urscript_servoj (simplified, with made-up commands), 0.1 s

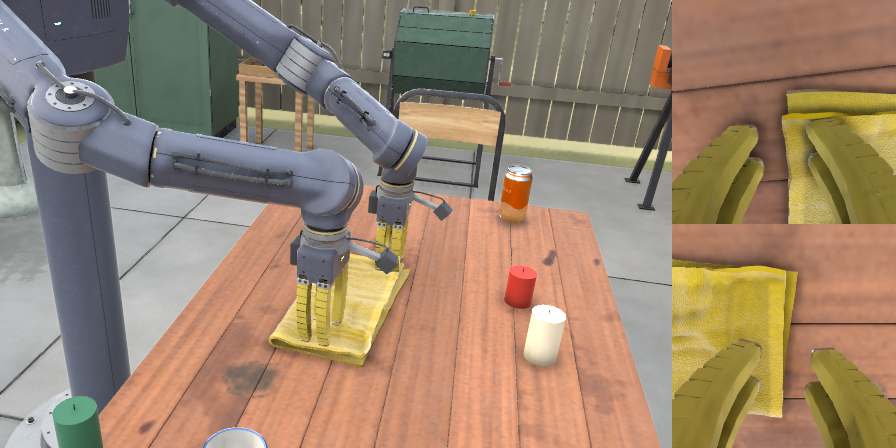R joints 65 18 -75 51 -142 97 -6, 736 -193 794, 0 0 -100, 15 -99 0, 37. L joints 61 10 -72 47 89 -97 78, 720 123 753, -1 3 -100, 23 -97 -3, 36. Camera 1113 -926 1370, -40 81 -44, 89 46 4
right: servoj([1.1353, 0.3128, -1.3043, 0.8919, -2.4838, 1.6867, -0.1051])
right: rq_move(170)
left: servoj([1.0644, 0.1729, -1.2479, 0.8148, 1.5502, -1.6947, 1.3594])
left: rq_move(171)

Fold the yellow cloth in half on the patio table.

right: rq_move(174)
left: servoj([1.0636, 0.1647, -1.2481, 0.8030, 1.5459, -1.6888, 1.3534])
left: rq_move(255)
